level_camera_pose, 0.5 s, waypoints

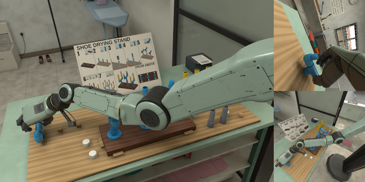R -448 617 713, -38 80 46, -89 -17 -43, 43, tips 20 24 148, 31 86 150, 8 87 150, -14 49 80. Base. Camera 695, -3 55 83, 100 6 0
R388654428462580546411483457043t500500500i500500500m500500500r500500500 B500500500

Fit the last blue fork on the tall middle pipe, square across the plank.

R388660428462580546412483457010t500513501i500490500m500488500
